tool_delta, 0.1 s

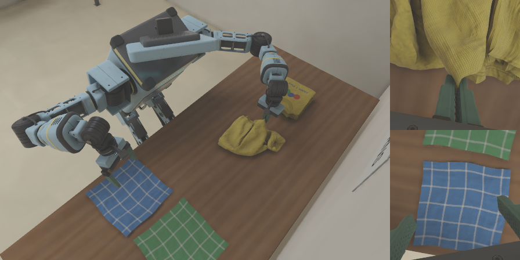R -216 909 507, 32 94 -13, -37 0 -93, 109. L 384 1056 884, -3 100 -2, -74 0 67, 4. Base. Camera 1903, 3 79 61, 100 -4 0

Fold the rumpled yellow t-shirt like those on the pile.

R500500500 L522501460500504500501
